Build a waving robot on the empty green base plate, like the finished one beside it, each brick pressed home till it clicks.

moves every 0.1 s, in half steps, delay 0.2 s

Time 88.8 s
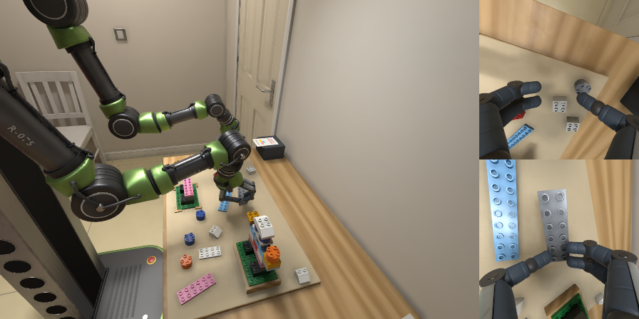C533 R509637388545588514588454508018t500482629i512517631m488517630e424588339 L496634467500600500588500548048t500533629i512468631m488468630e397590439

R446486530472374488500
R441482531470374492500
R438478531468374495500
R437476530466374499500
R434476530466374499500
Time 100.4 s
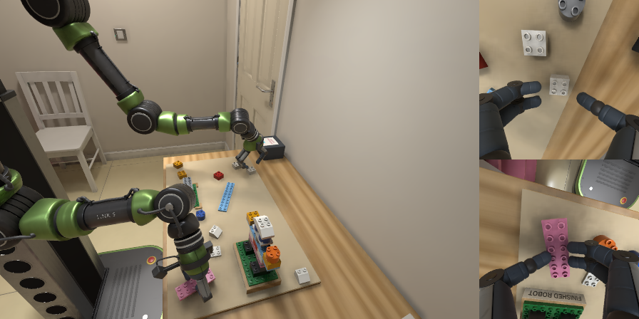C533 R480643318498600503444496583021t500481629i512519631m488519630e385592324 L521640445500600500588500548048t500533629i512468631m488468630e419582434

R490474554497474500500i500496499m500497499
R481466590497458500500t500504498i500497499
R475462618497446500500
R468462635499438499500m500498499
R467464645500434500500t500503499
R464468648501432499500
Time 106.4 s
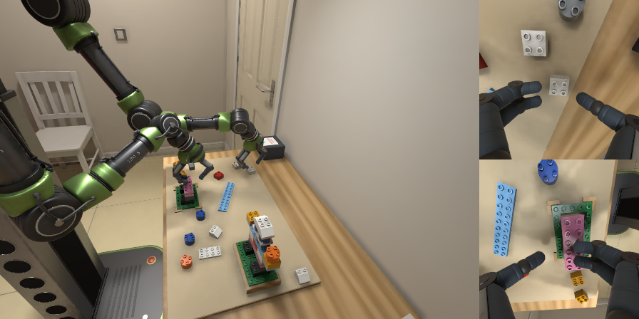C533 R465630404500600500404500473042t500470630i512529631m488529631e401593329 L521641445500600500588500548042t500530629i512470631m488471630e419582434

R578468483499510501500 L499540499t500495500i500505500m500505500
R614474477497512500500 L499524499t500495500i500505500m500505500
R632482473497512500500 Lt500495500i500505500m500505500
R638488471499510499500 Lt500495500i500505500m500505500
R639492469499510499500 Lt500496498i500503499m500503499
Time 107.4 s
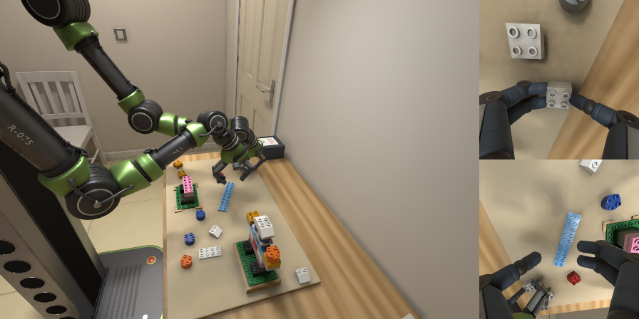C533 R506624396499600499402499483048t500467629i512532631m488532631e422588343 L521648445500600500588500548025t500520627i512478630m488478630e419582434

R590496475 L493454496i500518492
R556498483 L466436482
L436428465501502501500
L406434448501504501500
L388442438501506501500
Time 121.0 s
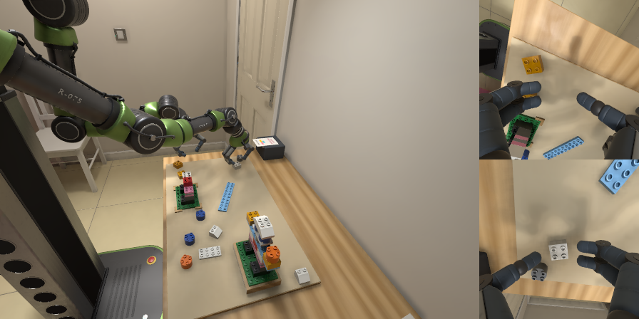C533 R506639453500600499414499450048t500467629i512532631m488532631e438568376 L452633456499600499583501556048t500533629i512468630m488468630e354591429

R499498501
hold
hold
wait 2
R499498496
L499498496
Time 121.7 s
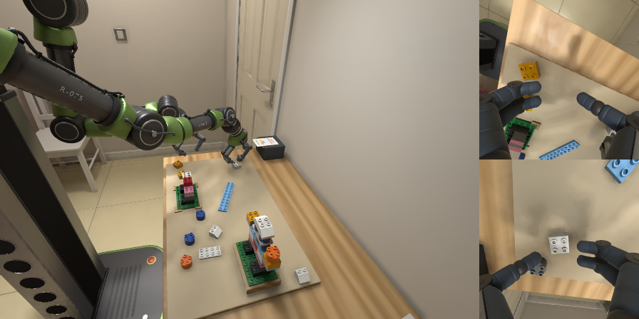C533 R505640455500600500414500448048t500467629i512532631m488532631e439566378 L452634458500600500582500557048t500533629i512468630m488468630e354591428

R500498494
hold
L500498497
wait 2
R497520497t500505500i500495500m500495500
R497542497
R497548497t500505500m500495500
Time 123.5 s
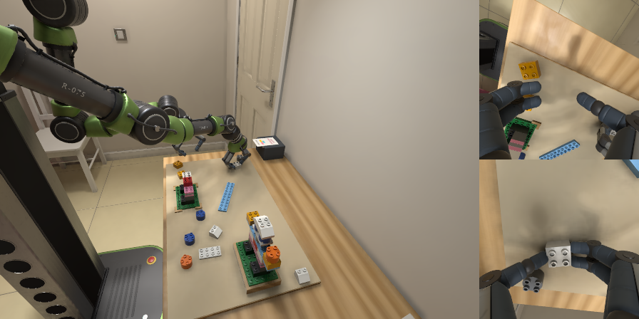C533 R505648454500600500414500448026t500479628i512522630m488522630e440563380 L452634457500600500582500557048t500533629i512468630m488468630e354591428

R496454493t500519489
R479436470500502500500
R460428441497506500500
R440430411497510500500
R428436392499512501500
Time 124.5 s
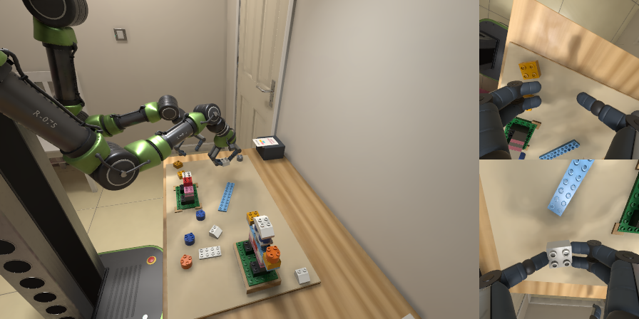C533 R489629430500600499410500456025t500480627i512522630m488522630e421586355 L452634457500600500582500557048t500533629i512468630m488468630e354591428

R414470375500516503500
R414474375498516504500
R412480376497518506500
R415494385497518506500
R422508398496516507500
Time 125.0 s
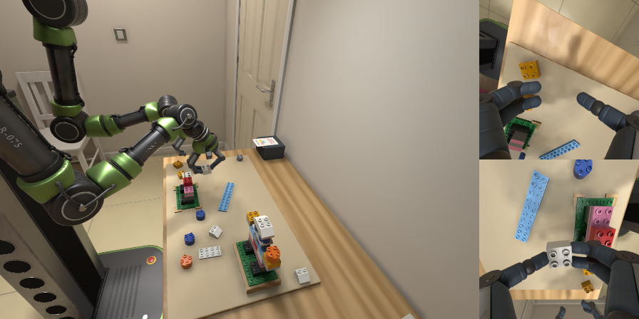C533 R474623409499600500406499465025t500480627i512522630m488522630e409592339 L452634457500600500582500557048t500533629i512468630m488468630e354591428

R442528431
R464540465t500518490
R482536490
R493524498499502501500
hold
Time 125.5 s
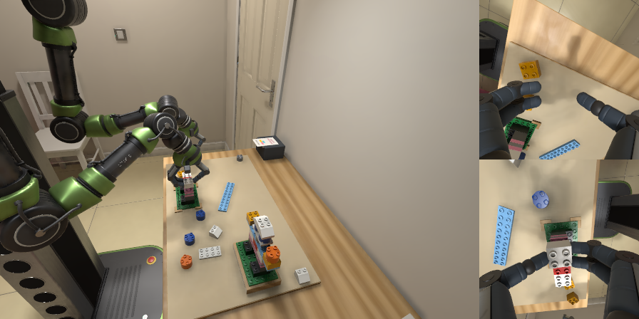C533 R462627394496600499404496472025t500480627i512522630m488522630e397593323 L452633457500600500582500557048t500533629i512468630m488468630e354591428

hold
hold
hold
Rt500518491i500482491m500482490
hold
R499500501
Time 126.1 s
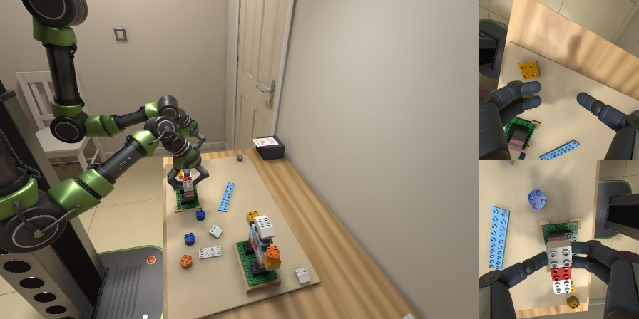C533 R462629394495600498404495473025t500480627i512522630m488522630e397593323 L452634457500600500582500557048t500533629i512468630m488468630e354591428

hold
hold
hold
R496502504501500499500
R494504508
R496506507500500497500
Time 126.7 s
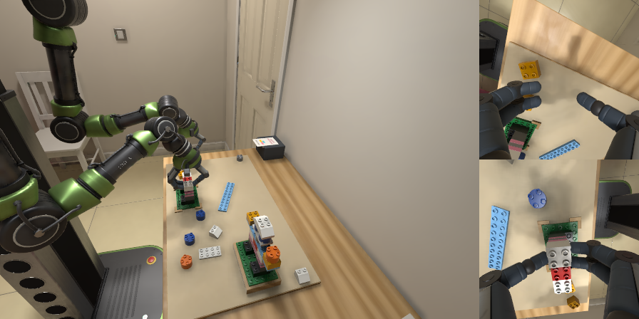C533 R462629394495600498404495473025t500479628i512521630m488521629e397593323 L452634457500600500582500557048t500533629i512468630m488468630e354591428

R497508506
R499508501
R499510501
R499514499
R499520499501500501500
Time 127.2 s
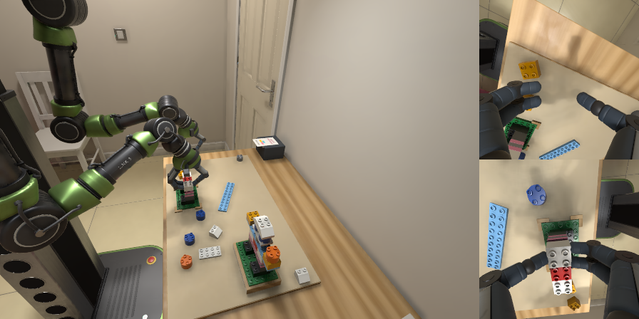C533 R461631395496600498404496473025t500479628i512521630m488521629e397593323 L452634457500600500582500557048t500533629i512468630m488468630e354591428

R499522499500500503500
R499526499500500506500
hold
Rt500520488i500484493m500484494
R497510500499500501500
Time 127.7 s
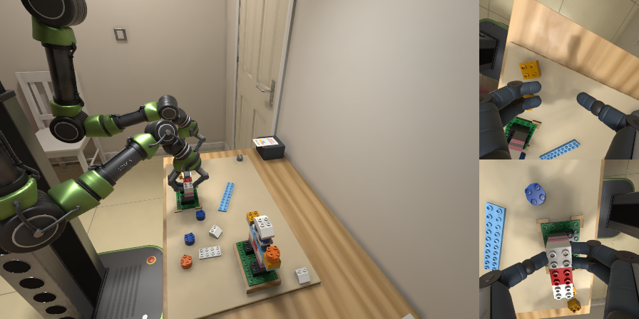C533 R462632395495600499404495473025t500479627i512521629m488521629e397593323 L451633457500600500582500557048t500533629i512468630m488468630e354591428

R497502500
R496500498499500499500
hold
hold
hold
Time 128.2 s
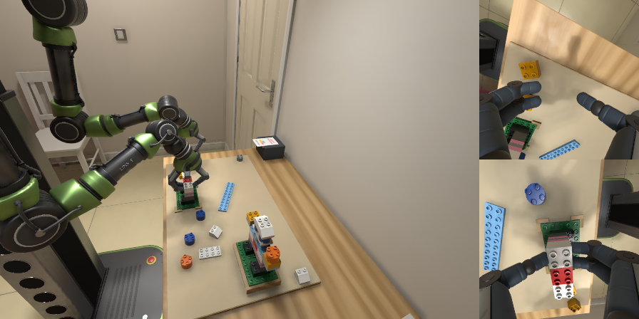C533 R462632395495600499404495473025t500480627i512522630m488522629e397593324 L452634457500600500582500557048t500533629i512468630m488468630e354591428

R497500500t500515492i500487495m500487495 L524502505500486500500
R499498499t500505498i500495499m500495499 L553508513499472501500
R500496500500500500500t500499500i500501500m500501500 L590512522497452503500
R500492500t500498500i500502500m500502500 L617516530496438504500
R500474500t500498500i500503500m500503500 L634516533496426504500
R504454502500502500500t500497500i500504500m500504500 L642514533498418504500
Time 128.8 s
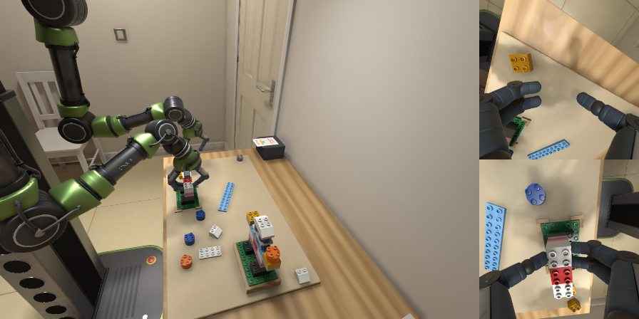C533 R462632395495600499404495473028t500478628i512523630m488523630e397593323 L460635459499600498572502569048t500533629i512468630m488468630e368593432

R538448511501516499500t500494501i500505500m500505500 L644512532500414503500
R576458522501530499500 L644512532503412503500
R608492529501542499500t500496501 L645510530504410502500
R624526534499548499500t500498501 L642510530507412499500
R625558533499548499500 L621504526509424497500
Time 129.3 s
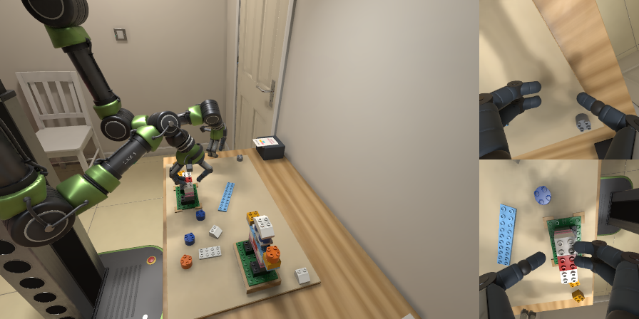C533 R468625397496600500402496482040t500472628i512528630m488529630e403593331 L487639466497600496525505597048t500533629i512468630m488468630e403589438

R618574531499546499500 L591502521509442497500
R597572524500538497500 L555498511506464497500
R573560516500530497500
R542538509
hold
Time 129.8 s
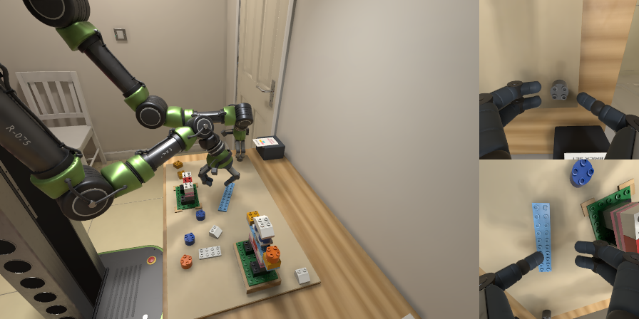C533 R491636403495600500401495511042t500470629i512529630m488529630e417589344 L508640470499600499483501599048t500533629i512468630m488468630e426578440

R507506502 L500498500
hold
hold
hold
R500526497t500504500i500496500m500496500
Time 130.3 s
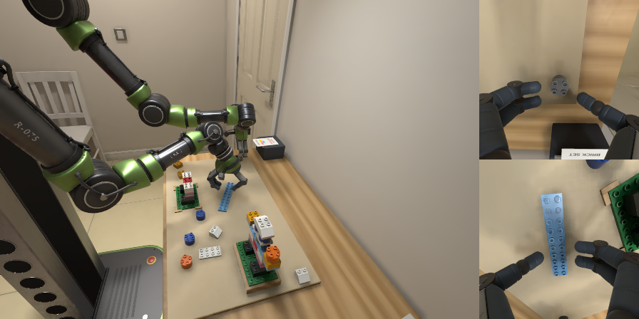C533 R495640404496600500402496517042t500470629i512529630m488529630e419589346 L509640470500600500481500598048t500533629i512468630m488468630e426577440

R500550497t500505500i500495500m500495500
R500558497i500495500
R499546499t500505500i500495500m500495500
R499526499t500505500i500495500m500495500
Rt500505500i500495500m500495500
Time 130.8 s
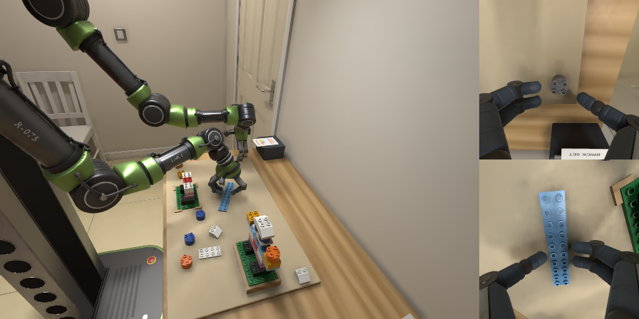C533 R495647404496600500402496517031t500475629i512524630m488524630e419589346 L509640470500600500481500598048t500533629i512468630m488468630e426577440

Rt500505500i500495500m500495500
Rt500499500i500495500m500495500
Rt500501500i500499500m500499500
Rt500503499i500498499m500498499
Rt500505498
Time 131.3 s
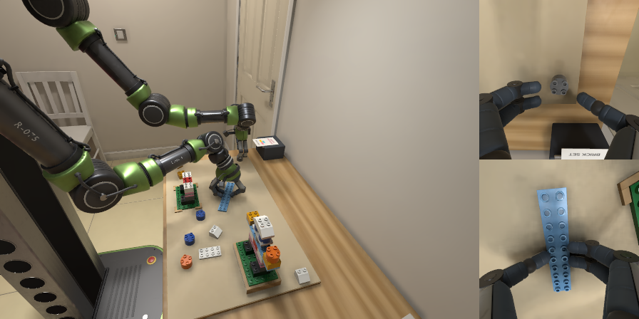C533 R495648404496600500402496517023t500480629i512520631m488520631e419589346 L509640470500600500481500598048t500533629i512468630m488468630e426577441

Ri500497499m500498499
R499498499
R499492499t500503499
R499474499t500503499i500496498m500496498
R499458499
R499460499t500505498i500496498m500496498
Rt500506497i500495498
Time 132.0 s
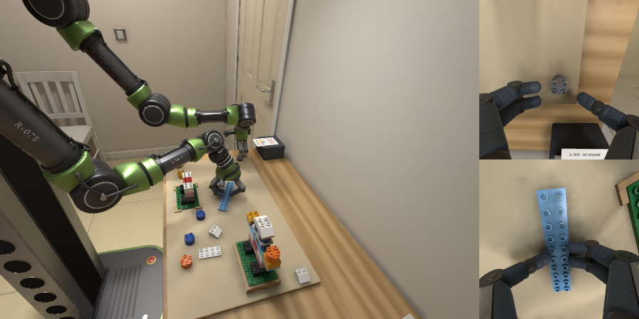C533 R495647404496600500402496517021t500481629i512519631m488519630e419589346 L509640470500600500481500598048t500533629i512468630m488468630e426577440

hold
hold
hold
hold
R483480500499496499500t500505498i500496499
R466462499499490499500t500504498i500497499m500497499
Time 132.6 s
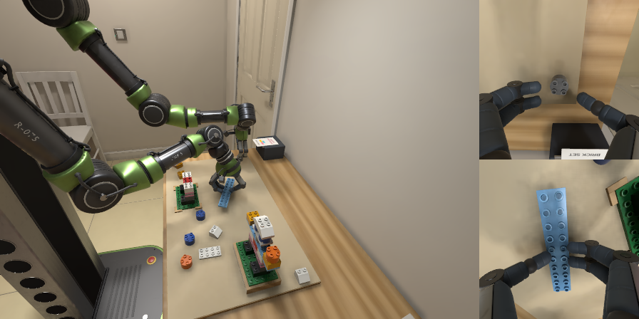C533 R495643404496600500402496517021t500481629i512519631m488519630e419589346 L509640470500600500481500598048t500533629i512468630m488468630e426577440

R442440500500482497500
R424428498500474497500m500498499
R405426496499468496500t500503499i500498499
R397428496499464496500m500498500
R390434495499462496500
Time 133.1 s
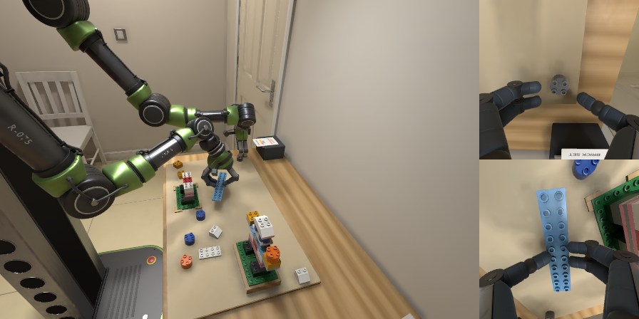C533 R487634404498600500400498507021t500481629i512519631m488519630e414590343 L509640470500600500481500598048t500533629i512468630m488468630e426577440

R386442493500460497500
R388456490500460497500
R397472490501462499500
R425496491
R456514495501484501500
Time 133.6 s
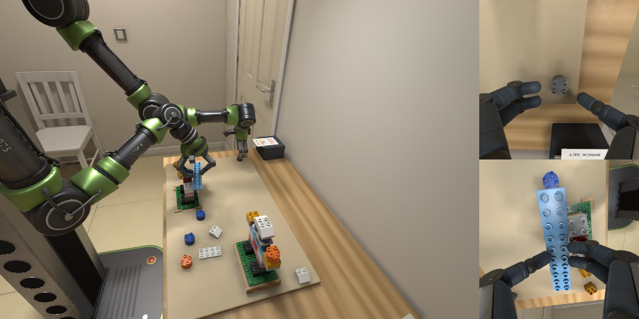C533 R464622403502600499402501479021t500481629i512519631m488519631e402593330 L509640470500600500481500598048t500533629i512468630m488468630e426577441

R482518498
hold
hold
hold
hold
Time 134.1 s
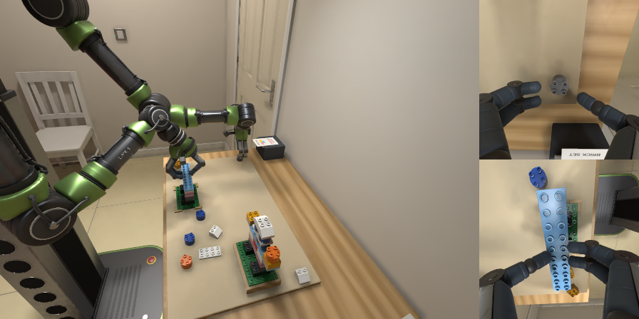C533 R459624403501600500404501472021t500481629i512519631m488519631e399593327 L509640470500600500481500598048t500533629i512468630m488468630e427577441

R499502496
R500504494503502500500
R502508496
R500508497
R499510499
R497510500
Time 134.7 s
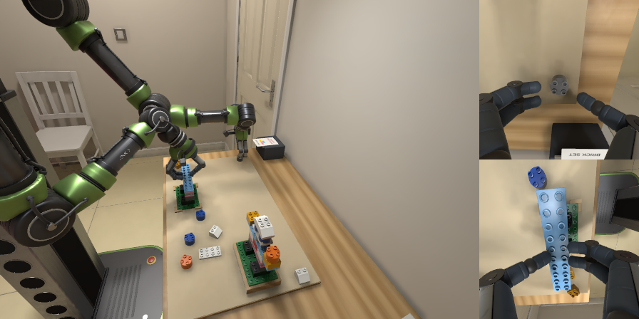C533 R459625402501600501404501473021t500481629i512519631m488519631e399593326 L509640470500600500481500598048t500533629i512468630m488468630e426577441

R497512500500500503500
R497512500498500504500
hold
R499506499499500501500
Ri500499500
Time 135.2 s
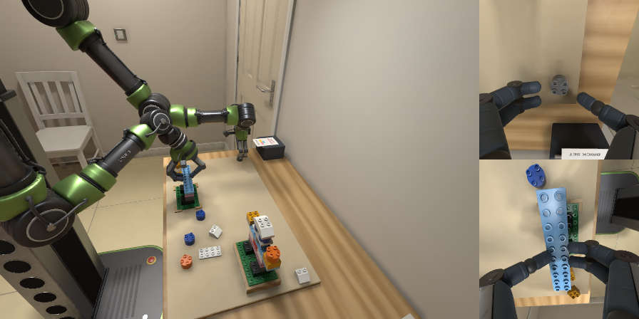C533 R459627402500600501404500473021t500481629i512519630m488519631e399593326 L509640470500600500481500598048t500533629i512468630m488468630e427577441

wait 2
R499502499t500501499i500499500m500499499
R499500499t500499500i500499500m500499500
R499498499t500498500i500502500m500502500
R499494499t500497500i500503500m500503500
R499486499t500496500i500505500m500505500
R501478501t500494501i500506500m500506500
R520480506t500495501
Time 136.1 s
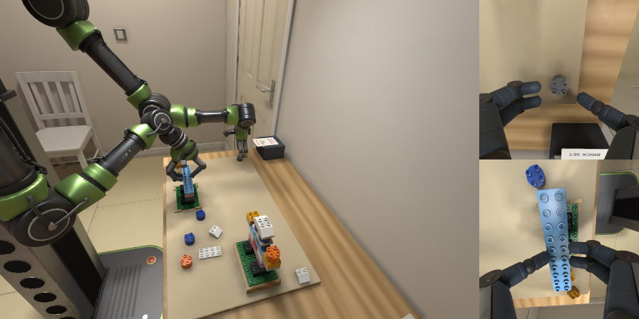C533 R459626402499600500404499473027t500478628i512522630m488522631e399593326 L509640470500600500481500598048t500533629i512468630m488468630e427577441

R538490511t500496501
R538508511499500499500
R525526506
R510540502
R501550499t500499500
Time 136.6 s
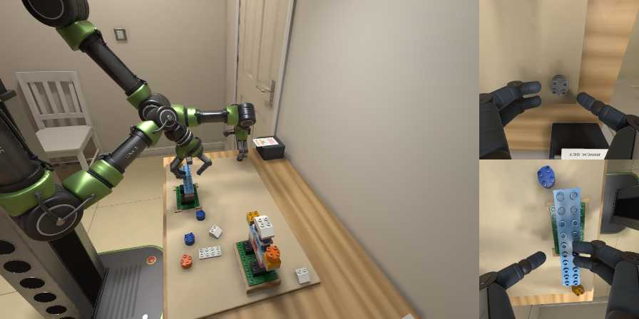C533 R464625404500600500404500473036t500473629i512526630m488526630e402593330 L509640470500600500481500598048t500533629i512468630m488468630e426577441

R500550497i500500502
R500540497m500501503
R503508497i500501506m500503505
R503478497i500501507m500503507
R502472496i500501508m500504507
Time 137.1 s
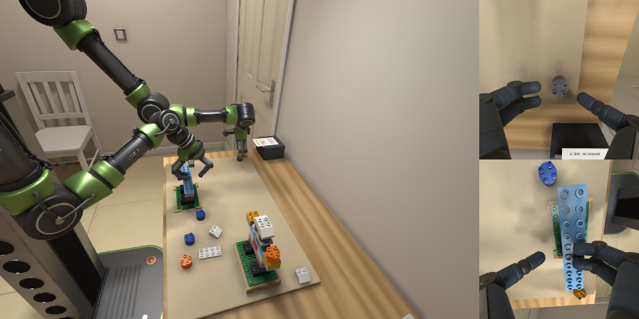C533 R464627404498600500404498473036t500472629i512526626m488524626e402593331 L508639470500600500481500598048t500533629i512468630m488468630e427577441

Ri500501506m500503505
R494484497i500500502m500501501
Ri500499498m500499498
Ri500499497
Rm500499498
